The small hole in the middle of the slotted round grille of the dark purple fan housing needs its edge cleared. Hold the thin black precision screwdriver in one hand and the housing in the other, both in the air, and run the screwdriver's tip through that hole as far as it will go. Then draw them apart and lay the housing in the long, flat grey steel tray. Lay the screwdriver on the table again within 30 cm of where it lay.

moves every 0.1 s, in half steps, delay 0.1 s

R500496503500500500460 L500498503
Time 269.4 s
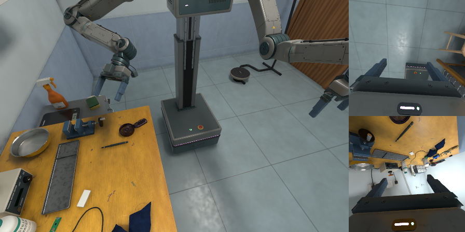C548 R430602368468548418588483456110e379564472 L629606348500600500403500474110e608585430

R500500500501504499460 L496498501499504501500
R501506496506508497460 L487498499496508504500
R503518489510514493500 L473498496492518509500
R504530482515522487500 L458498495487528513500
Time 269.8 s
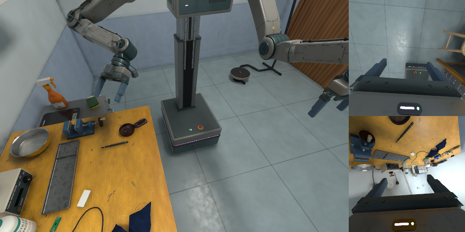C548 R430603367467550420587483453102e380567472 L628606348499600499403499477110e608585430

R505540477520528486460 L448498493483534514500
R508544474522532483469 L442498493483538514500
R512546473524532481500 L441498492483538517500
R512546473524532481500 L439498494483540517500
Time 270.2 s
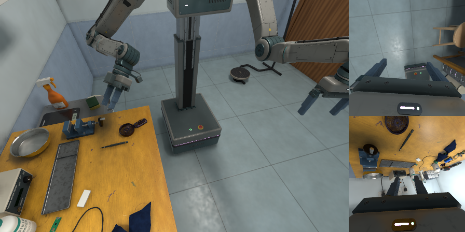C548 R430610363459562433576482437040e395588471 L619606346490599491401489498110e605588432

R514546474524532481500 L439498494483540517500
R512544476522534483500 L439498494482540516500
R512542476522534483500 L439496494483540517500
R511542474524534484500 L438496495482540519500
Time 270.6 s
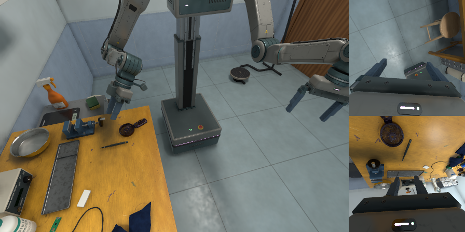C548 R432619358455576452559485421040e412602461 L608606345477596485405481524110e601590433

R511542474524532481500 L438496495482540519500
R512544476524532481500 L439498496483538517500
R510548476522532483500 L439496496483538517500
R507558476522532483500 L439496496482538516500
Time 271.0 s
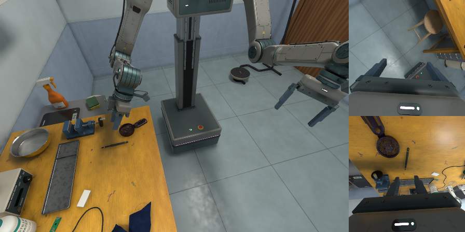C548 R434627353457586473541492409040e424607449 L597606343463591482416475548110e599592434

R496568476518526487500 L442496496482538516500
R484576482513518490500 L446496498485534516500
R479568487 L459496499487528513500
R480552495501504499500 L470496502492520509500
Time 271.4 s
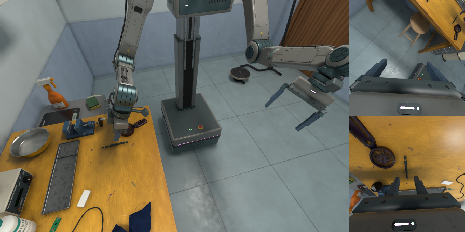C548 R433640349461591489526500404040e431608441 L586606342450585483431473568110e596592434

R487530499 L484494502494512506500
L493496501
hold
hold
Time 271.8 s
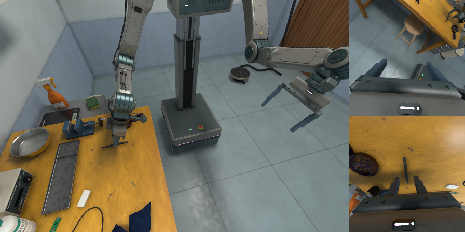C548 R430646348461591490525500403040e432608441 L583605342447583484437474573110e595592434

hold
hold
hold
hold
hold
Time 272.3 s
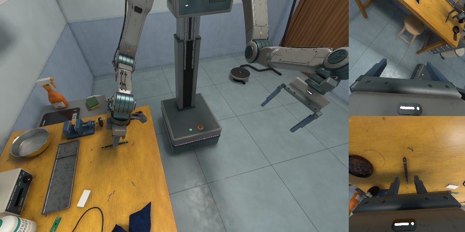C548 R430646348461591490525500403040e431608441 L583605342447583484437474573110e595592434

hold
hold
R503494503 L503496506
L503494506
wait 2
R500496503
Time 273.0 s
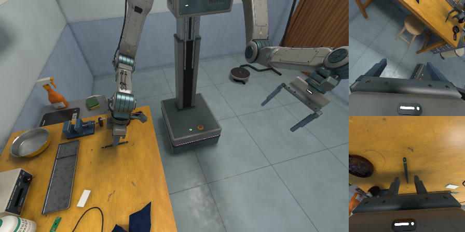C548 R431646348461591490525500403040e432608441 L583605342447583484437474573110e595592434

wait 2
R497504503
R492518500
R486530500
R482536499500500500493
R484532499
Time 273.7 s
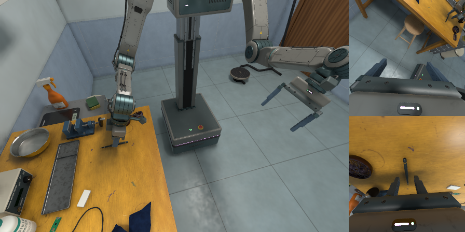C548 R429649348461591490525500403040e431608442 L584605342447583484437474573110e595592434

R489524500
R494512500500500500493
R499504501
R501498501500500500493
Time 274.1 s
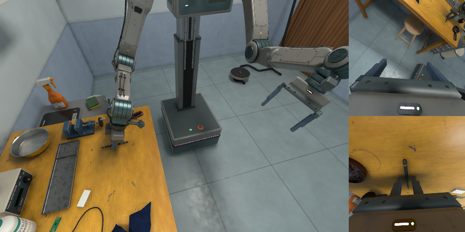C548 R427654348461591490525500403026e431608442 L583605342447583484437474573110e595592434

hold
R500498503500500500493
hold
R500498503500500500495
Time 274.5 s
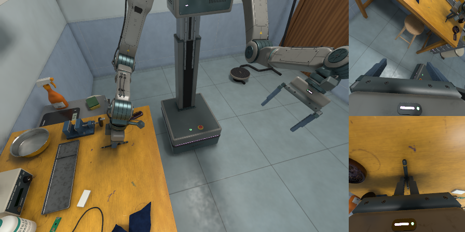C548 R427654348461591490525500403012e431608442 L583605342447583484437474573110e595592434

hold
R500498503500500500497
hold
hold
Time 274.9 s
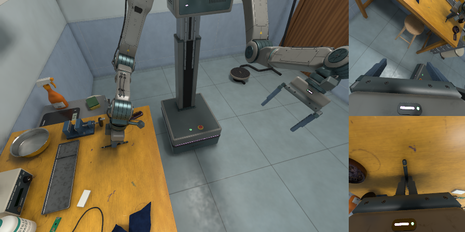C548 R427654348461592490525500403007e431608442 L584605342447583484437474573110e595592434

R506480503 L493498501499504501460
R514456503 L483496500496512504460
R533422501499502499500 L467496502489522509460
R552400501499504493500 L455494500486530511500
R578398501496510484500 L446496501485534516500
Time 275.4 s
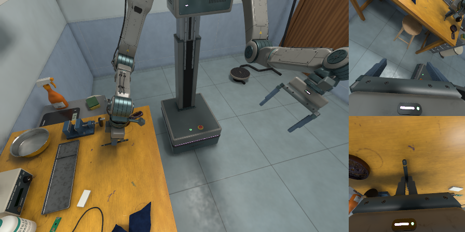C548 R429648348461592490525500403007e431608441 L581605342444582486443474578110e594591433

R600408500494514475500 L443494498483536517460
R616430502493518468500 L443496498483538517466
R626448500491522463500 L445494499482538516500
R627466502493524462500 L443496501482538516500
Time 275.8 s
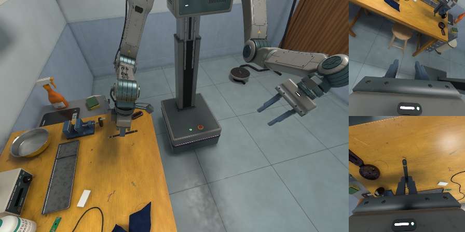C548 R445632348473596489518494402007e435607436 L571605342434575491463478590040e591590432

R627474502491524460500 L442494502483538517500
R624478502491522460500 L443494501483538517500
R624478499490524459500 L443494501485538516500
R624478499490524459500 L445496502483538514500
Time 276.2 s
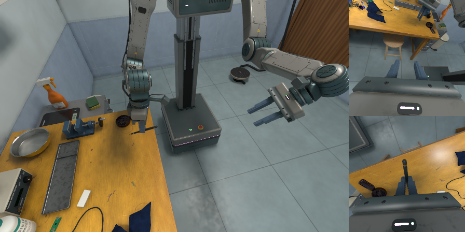C548 R467627347494599486501486401007e445610434 L561604341426567501487485598040e588587429

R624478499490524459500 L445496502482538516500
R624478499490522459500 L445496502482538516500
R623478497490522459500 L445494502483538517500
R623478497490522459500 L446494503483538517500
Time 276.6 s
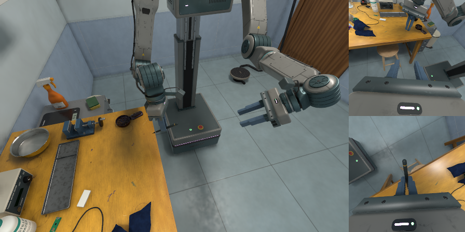C548 R489624347515597479483482403007e456613435 L551604341421561512512496599040e585581424

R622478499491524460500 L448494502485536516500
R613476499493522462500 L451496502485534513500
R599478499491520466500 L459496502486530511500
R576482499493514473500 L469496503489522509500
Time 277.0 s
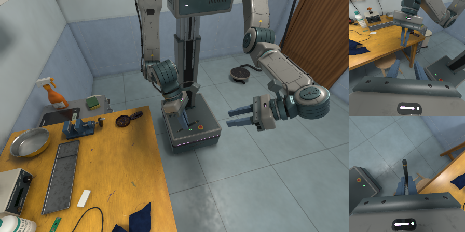C548 R510621346534589471465483408007e468615438 L541604341420555525534507594040e582572418

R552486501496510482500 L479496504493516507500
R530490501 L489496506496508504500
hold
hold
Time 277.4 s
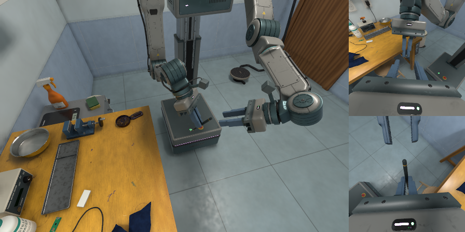C548 R520619346543583466456486411007e476616441 L536604341421552531544514589040e581563414

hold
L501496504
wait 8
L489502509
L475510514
